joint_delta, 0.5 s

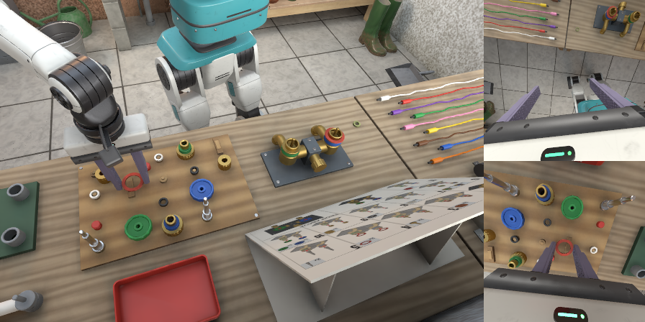R joints 111 80 -119 102 -88 81 -142, 406 -453 893, 0 0 -100, -28 -96 0, 45. L joints 144 50 -106 108 131 -105 59, 341 228 1179, 0 0 -100, 0 -100 0, 128. Torso joints 355. Base. Camera 771 -459 1429, -43 36 -83, 57 82 6

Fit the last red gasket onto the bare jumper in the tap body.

R519342516508565504646490
